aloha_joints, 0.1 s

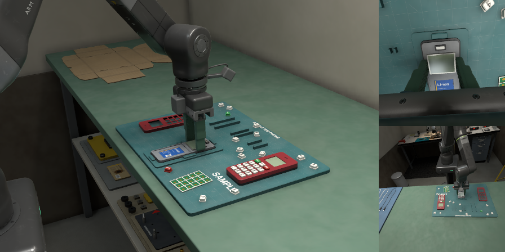R joints -27 49 90 0 41 23, 527 167 29, 0 0 -100, 8 -100 0, 43. Torso joints 455. Base. Camera 197 -777 507, 29 87 -40, 94 -35 -6
[-0.475, 0.851, 1.568, 0.002, 0.721, 0.393, 0.39, 0.455, 0.000, 0.000, 0.000]

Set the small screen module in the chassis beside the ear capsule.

[-0.473, 0.854, 1.566, 0.002, 0.722, 0.387, 0.37, 0.455, 0.000, 0.000, 0.000]
